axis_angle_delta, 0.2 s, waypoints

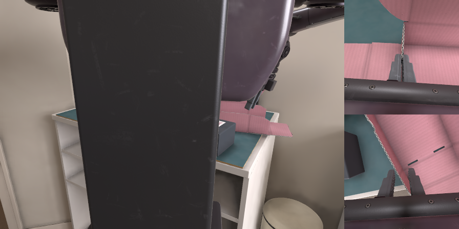R 496 -209 111, 8 26 -96, 86 -51 -7, 25. L 595 6 59, 78 -13 -62, -18 -98 -1, 2. Base. Camera -334 -56 343, 94 15 -32, 16 -99 1

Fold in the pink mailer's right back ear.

right position: 1.3 -2.5 -0.3; rotation: 0.61 0.34 -0.72 15.3; gripper: 2.0
left position: 0.1 0.1 -0.4; rotation: 0.11 0.92 0.37 1.2; gripper: 0.0
base: 0.0 0.0 0.0
